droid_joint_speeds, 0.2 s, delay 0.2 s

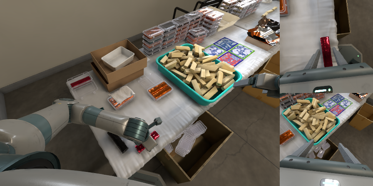R joints 89 72 -96 130 -128 69 69, 594 -381 281, 59 -4 -81, -7 -100 0, 108. L joints 41 26 -88 134 -151 98 60, 348 21 43, 22 -17 -96, -62 -78 0, 56. Torso joints 775. Base. Head 13 53. Camera 127 14 732, 59 13 -80, 22 -98 0

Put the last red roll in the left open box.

[0.00, 0.00, 0.00, 0.00, 0.00, 0.00, 0.00, 0.15, 0.00, -0.01, 0.00, -0.01, 0.01, 0.02, 0.00, 0.59, 0.000, 0.000, 0.000, 0.00, 0.00, 0.00]
